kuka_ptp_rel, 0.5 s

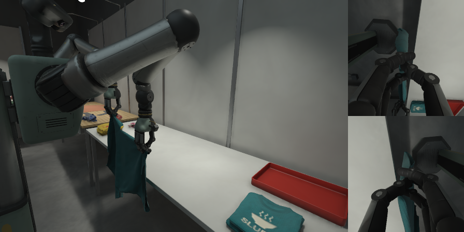R joints 126 39 -125 141 -63 10 5, 356 -182 226, -1 0 -100, -100 0 1, 0, tips 0 2 141, 23 -6 142, 0 16 150, -23 -6 141. L joints 145 36 -121 139 -61 31 8, 358 156 334, 0 0 -100, 100 -1 0, 0, tips 0 -2 142, 23 8 141, 0 -16 149, -23 7 141. Torso joints 789. Base. Camera -25 -783 533, 66 72 -22, 74 -67 1

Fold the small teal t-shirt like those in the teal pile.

R: PTP_REL {A1 -15.49, A2 -0.38, A3 0.07, A4 -4.56, A5 -0.86, A6 -13.42, A7 -3.77}
L: PTP_REL {A1 -10.01, A2 -2.53, A3 -5.26, A4 0.87, A5 3.18, A6 -14.08, A7 0.39}
